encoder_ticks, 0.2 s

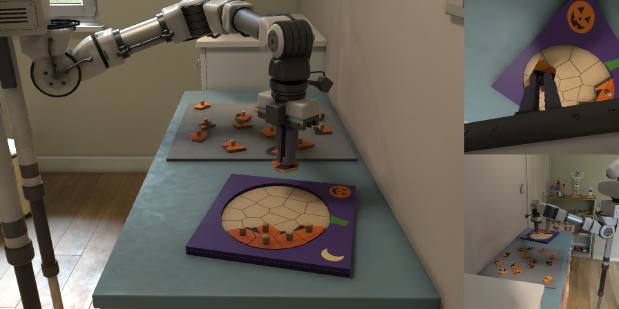R joints -3 109 95 87 71 87 -111, 665 -368 866, 0 1 -100, 48 -88 -1, 9. Torso joints 506. Base. Camera 342 -1174 1229, 24 89 -38, 96 -26 -1
2014,3286,3127,3035,2855,3037,788,9,506,0,0,2048

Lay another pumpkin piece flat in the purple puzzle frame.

2102,3287,3152,2973,2847,3028,641,0,506,0,0,2048
